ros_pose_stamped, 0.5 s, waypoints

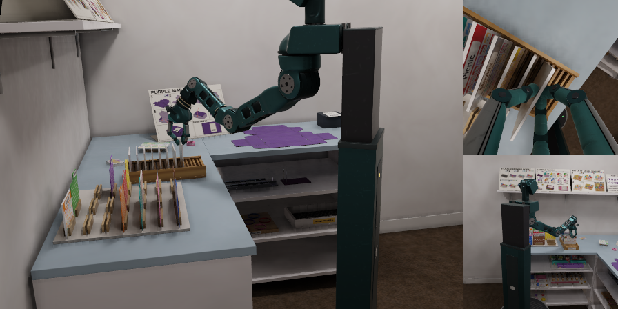R 643 -244 134, 9 -11 -99, -85 -53 -2, 0, tips 0 -12 152, 5 3 148, -5 3 151. Base. Camera -312 1524 603, 37 -89 -26, -93 -37 -4
pose: {position: {x: 0.6432, y: -0.2441, z: 0.1340}, orientation: {x: 0.872, y: -0.484, z: 0.066, w: 0.026}}
gripper: {position: 0.0000}
thumb: {thumb_x: 0.0000, thumb_y: -0.0124, thumb_z: 0.1522}
index: {index_x: 0.0053, index_y: 0.0031, index_z: 0.1484}
middle: {middle_x: -0.0052, middle_y: 0.0030, middle_z: 0.1510}
base: {forward: 0.0000, left: 0.0000, turn_left: 0.000}

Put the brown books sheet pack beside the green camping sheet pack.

pose: {position: {x: 0.6432, y: -0.2441, z: 0.1180}, orientation: {x: 0.872, y: -0.484, z: 0.067, w: 0.026}}
gripper: {position: 0.0256}
thumb: {thumb_x: 0.0000, thumb_y: 0.0149, thumb_z: 0.1346}
index: {index_x: -0.0187, index_y: -0.0108, index_z: 0.1278}
middle: {middle_x: 0.0240, middle_y: -0.0137, middle_z: 0.1240}
base: {forward: 0.0001, left: 0.0000, turn_left: 0.000}
